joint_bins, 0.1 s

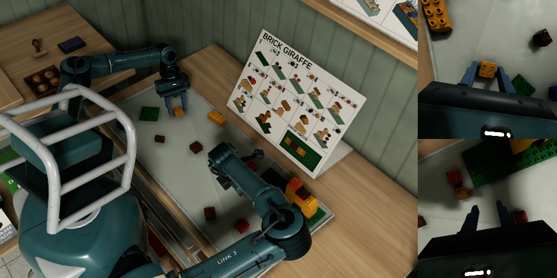R joints 104 11 -110 100 -100 71 -88, 466 13 71, 34 0 -94, -1 -100 0, 40. L joints 87 63 -99 67 113 -81 -98, 494 423 28, -5 -33 -94, -99 15 0, 43. Torso joints 336. Base. Camera -1 -532 1140, 35 54 -77, 83 -55 -1

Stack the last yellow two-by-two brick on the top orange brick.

128 128 128 128 128 128 128 92 128 128 128 128 128 128 128 8 128 128 128 128
